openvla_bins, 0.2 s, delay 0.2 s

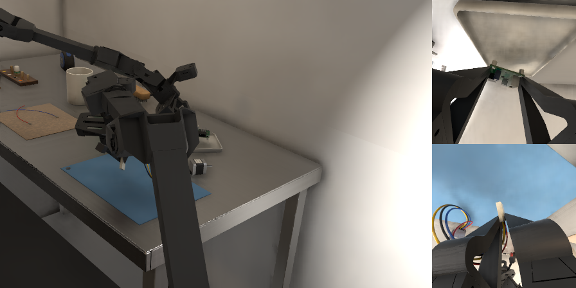R -196 27 1039, 4 67 74, -99 -5 10, 5. L -57 -35 1231, 66 69 30, 2 -41 91, 39. Camera 520, 9 -91 -41

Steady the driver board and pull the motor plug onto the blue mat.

127 131 130 130 132 128 1 128 128 128 128 128 128 131
